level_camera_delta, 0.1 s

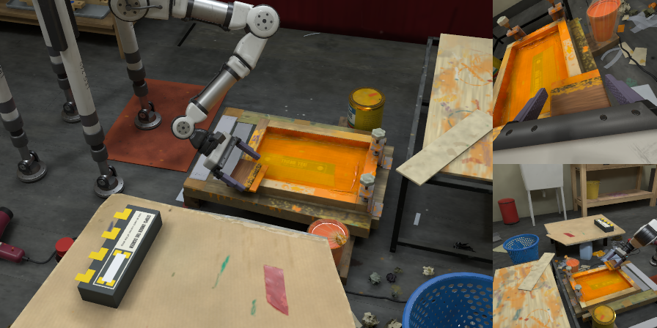R -55 1197 1251, 79 57 -24, -37 12 -92, 110. Base. Camera 1359, -3 68 73, 100 5 0

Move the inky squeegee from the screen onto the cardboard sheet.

R503503504 B500500500
